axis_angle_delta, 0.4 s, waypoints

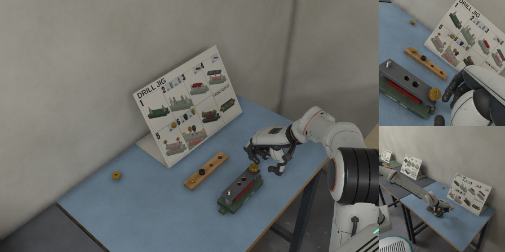R 604 -223 64, 0 0 -100, 94 33 0, 18, tips 24 38 154, 24 94 156, 9 62 105, -14 57 94, -30 55 85. Base. Camera -98 388 1082, 67 -32 -67, -47 -88 -4

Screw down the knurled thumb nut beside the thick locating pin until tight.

position: 2.5 3.0 0.0; rotation: -0.92 0.18 0.35 0.2; thumb: 0.0 0.1 0.0; index: 0.0 0.0 0.0; middle: 0.0 0.0 0.0; ring: 0.0 0.0 0.0; little: 0.0 0.0 0.0
base: 0.0 0.0 0.0
